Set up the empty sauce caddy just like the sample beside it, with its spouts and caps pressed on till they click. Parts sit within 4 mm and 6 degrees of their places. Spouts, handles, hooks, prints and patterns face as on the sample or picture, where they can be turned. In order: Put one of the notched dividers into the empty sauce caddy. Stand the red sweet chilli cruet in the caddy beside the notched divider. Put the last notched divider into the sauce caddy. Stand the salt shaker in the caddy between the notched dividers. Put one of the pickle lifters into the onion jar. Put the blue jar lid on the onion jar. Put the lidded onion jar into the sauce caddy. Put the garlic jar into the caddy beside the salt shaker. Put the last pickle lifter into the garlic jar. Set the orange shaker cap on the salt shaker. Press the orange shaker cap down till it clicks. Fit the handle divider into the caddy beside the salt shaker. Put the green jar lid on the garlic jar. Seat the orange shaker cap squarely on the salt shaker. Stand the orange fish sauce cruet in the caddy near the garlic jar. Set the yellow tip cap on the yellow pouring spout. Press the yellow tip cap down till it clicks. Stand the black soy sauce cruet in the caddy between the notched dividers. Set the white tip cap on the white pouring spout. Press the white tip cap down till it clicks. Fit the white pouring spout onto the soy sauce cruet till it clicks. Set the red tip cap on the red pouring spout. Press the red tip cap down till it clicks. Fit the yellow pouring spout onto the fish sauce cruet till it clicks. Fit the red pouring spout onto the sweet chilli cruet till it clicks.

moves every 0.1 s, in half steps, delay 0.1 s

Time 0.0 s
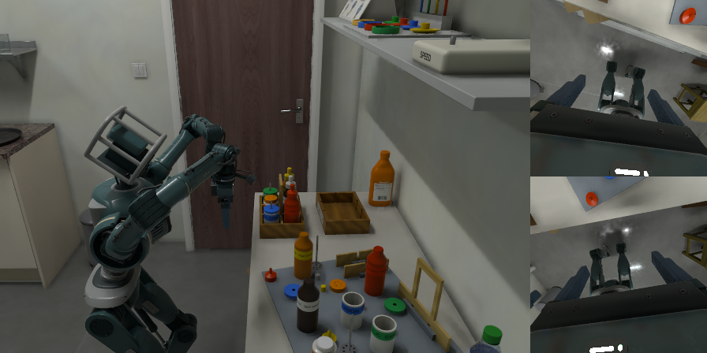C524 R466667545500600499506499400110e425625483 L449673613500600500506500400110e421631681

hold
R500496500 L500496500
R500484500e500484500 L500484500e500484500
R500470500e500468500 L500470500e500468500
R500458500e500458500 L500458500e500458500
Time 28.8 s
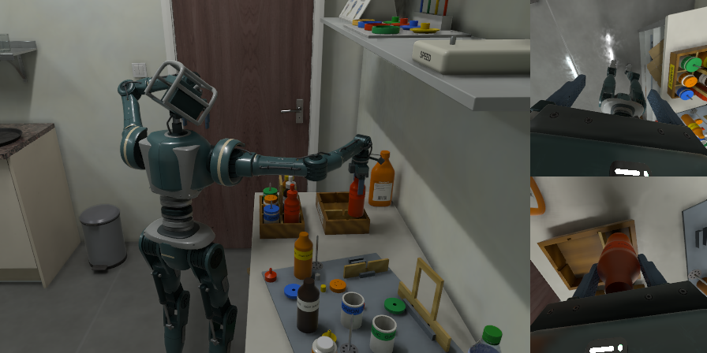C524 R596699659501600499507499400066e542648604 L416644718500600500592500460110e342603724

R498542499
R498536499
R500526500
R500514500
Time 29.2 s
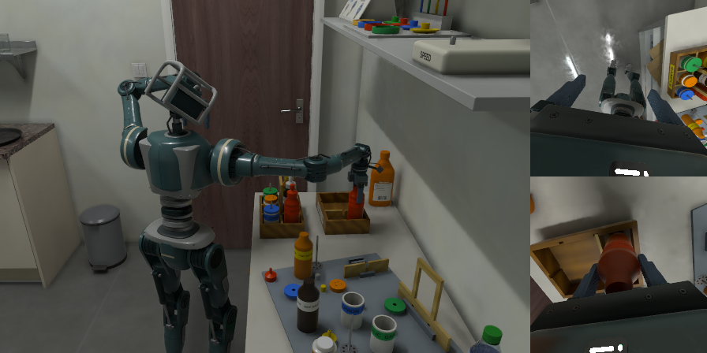C524 R595710658500600500507499400066e542650604 L416644718500600500592500460110e342603724

R499504502
R497498500
hold
hold
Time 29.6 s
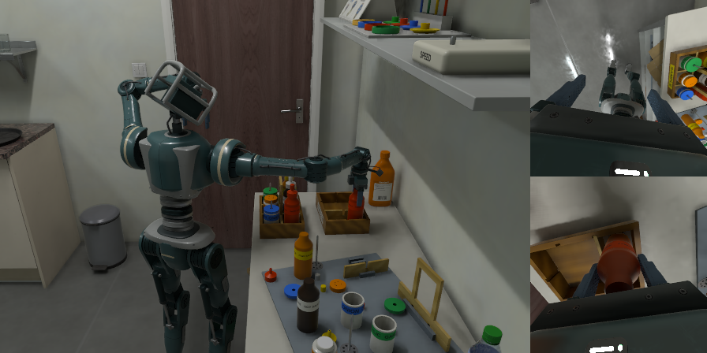C524 R595712659500600499507499400066e542650604 L416644718500600500592500460110e342603724

R500498500500500500510
R500498500500500500508
R498500499
hold
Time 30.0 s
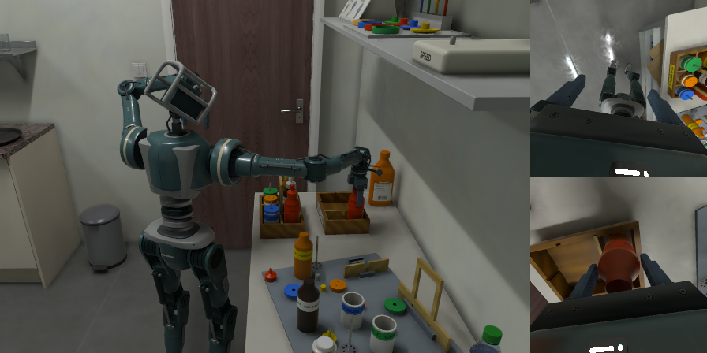C524 R595711659500600500507500400074e542650604 L415644718500600500592500460110e342602724

R500500500
R500488500
R500470500
R498442499
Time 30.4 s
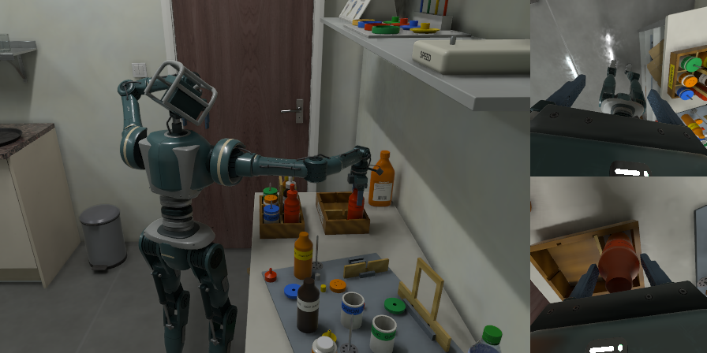C524 R595709659500600500507500400074e542650604 L415644718500600500592500460110e342603724

R498418499
R498406499
R499408494
R498428479
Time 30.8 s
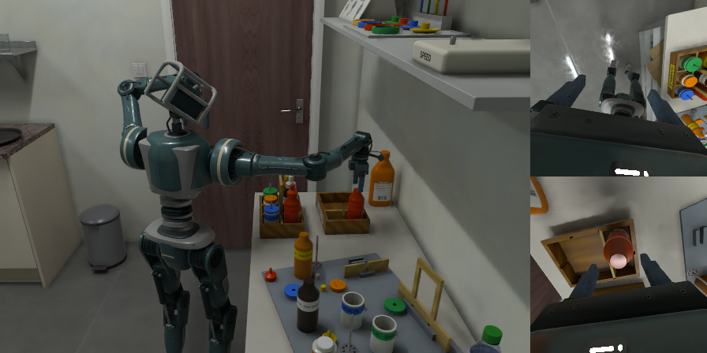C524 R595690658501600500507500400074e542647605 L415644718500600500592500460110e342603724

R497454459
R495488431500498500500
R493514409500494500460
R493532399500494500460
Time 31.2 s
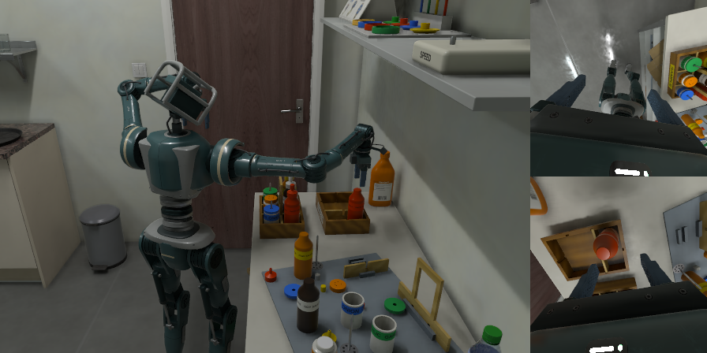C524 R595685647501600500508500400073e541647599 L415644718500600500592500460110e342603724

R493540399500494500460e468518424 Le500500500
R493544402500492500468
R492544404502492501500
R492542401499494502500
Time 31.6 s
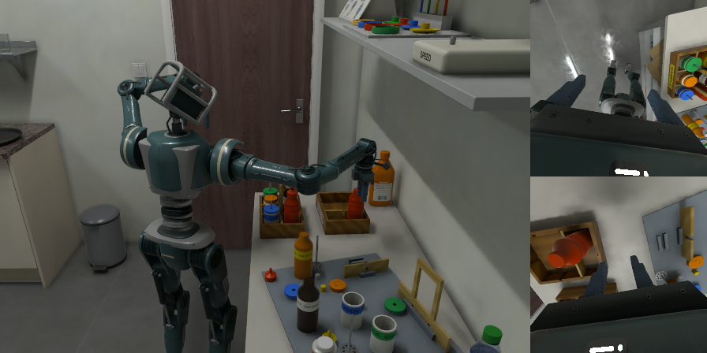C524 R593693626501600500514500401037e534650582 L415644718500600500592500460110e342603724

R493542402499494502500
R493542402500492500500
R493542402500492500500
R493542402500494500500e462516461
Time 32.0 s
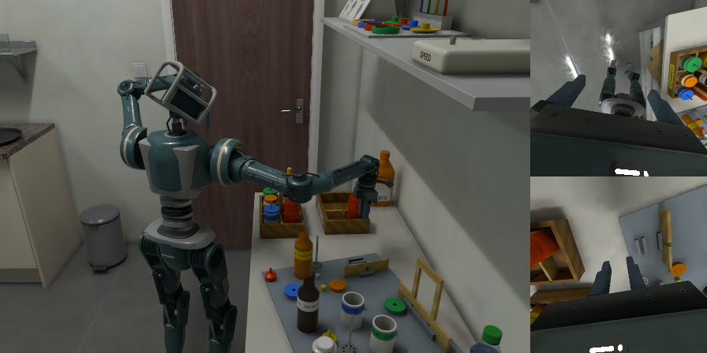C524 R592703602500600500519500402028e524653567 L415644718500600500592500460110e342603724

R493542402500494500500
R492546404500492500500
R493548407500494500500
R494554418500496500500
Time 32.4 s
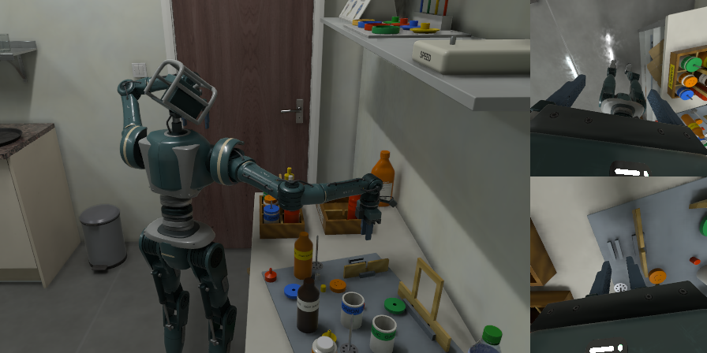C524 R591712583500600500524500403028e518655562 L415644718500600500592500460110e342602724

R496560433500496500500
R496552460
R499536484
R500518497
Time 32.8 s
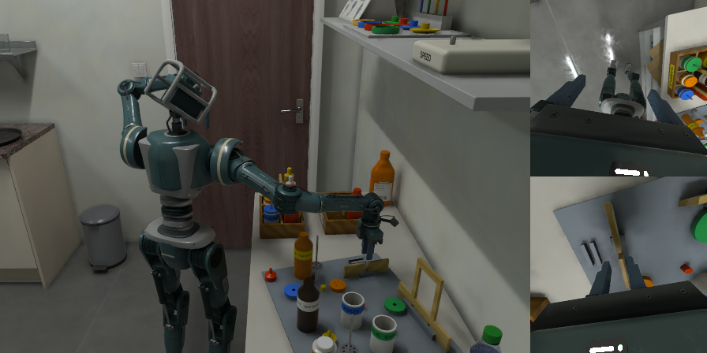C524 R590724571500600500526500403028e515658560 L415644718500600500592500460110e342602724

R500506500
hold
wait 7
R502502501
hold
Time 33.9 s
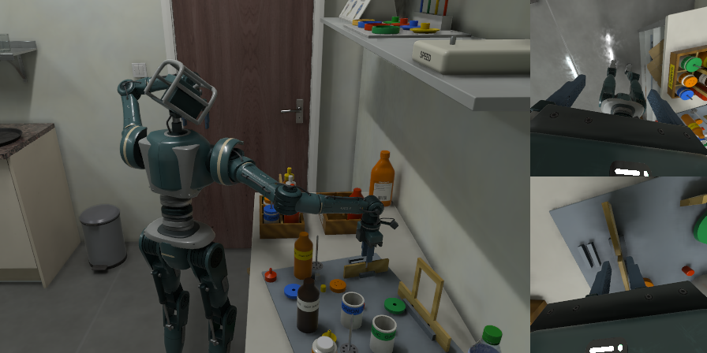C524 R590724571500600500526500403028e516658560 L415644718500600500592500460110e342602724

R500500500
hold
R501502498
R504512498
R506522499497500500500
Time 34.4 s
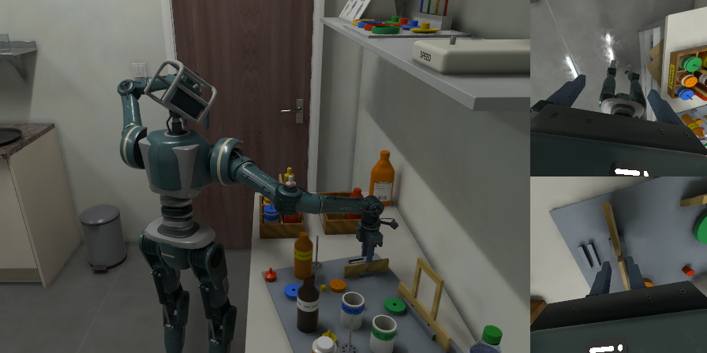C524 R590725571500600500526500403028e516658560 L415644718500600500592500460110e342602724

R504532501
R502534501
R500532500
R499526502
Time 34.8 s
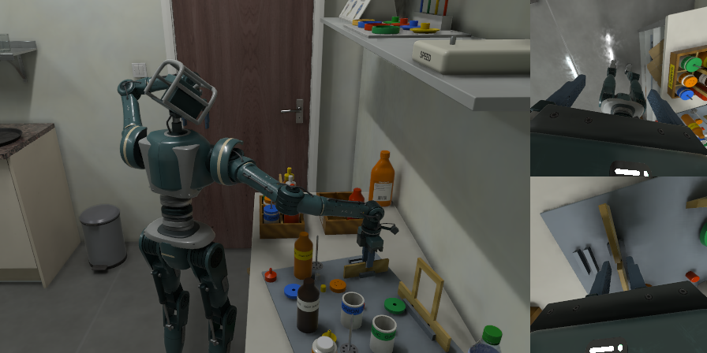C524 R591731571500600499526499403028e517660562 L415644718500600500592500460110e342602724

R500518500
R500510500
R500506500
hold
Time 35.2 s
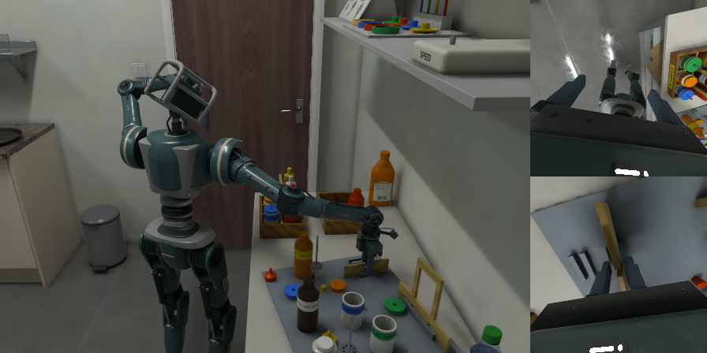C524 R591735571500600499526499403028e518661562 L415644718500600500592500460110e342602724

hold
R500498500500500500472
hold
hold
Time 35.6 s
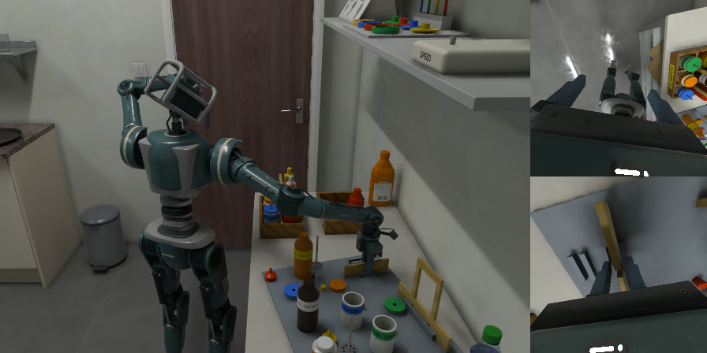C524 R591735571500600499526499403018e518661562 L415644718500600500592500460110e342602724

hold
hold
hold
R500498500
R500486500
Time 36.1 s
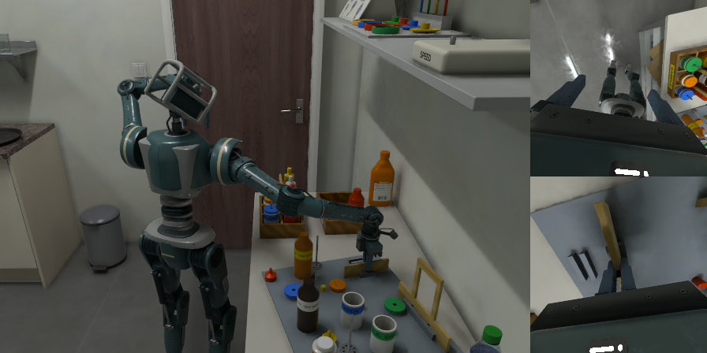C524 R591735571500600499526499403009e518661562 L415644718500600500592500460110e342602724

R500468500
R498438499e489488487
R500412497
R501394498
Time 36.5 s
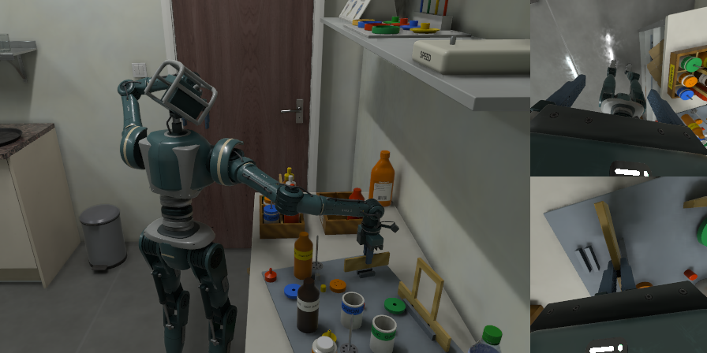C524 R591723571500600499526499403009e516658560 L415644718500600500592500460110e342603724

R500388503
R499390512500500500500
R499396526
R496410554500502500500
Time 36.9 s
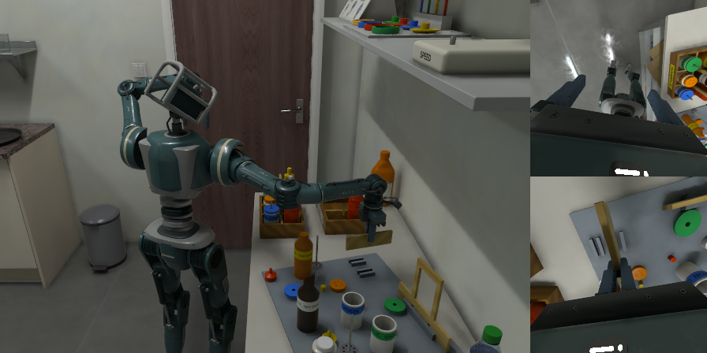C524 R591699573500600499526499403009e516651559 L415644718500600500592500460110e342603724

R496426578500504500500e522490518
R496446595500504500500
R495462604500506500500e526482526 Le500500500
R493476607500506500500
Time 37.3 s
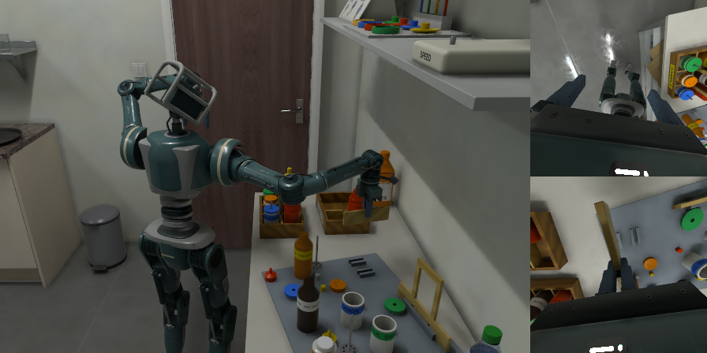C524 R589687593501600499522499403009e521648564 L415644718500600500592500460110e342602724

R494486609502506501500
R495492611502506501500
R495496611500506500500
R493498610500506500500
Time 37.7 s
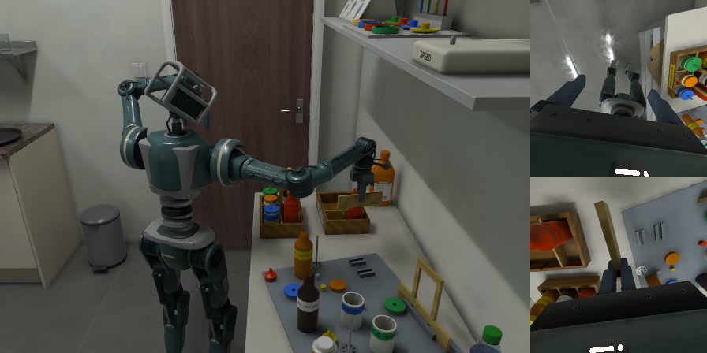C524 R588685617500600499518499402009e528647572 L415644718500600500592500460110e342602724

R493498610502506501500
R493496610502506501500
R495496611500506500500
R495498611501506498500
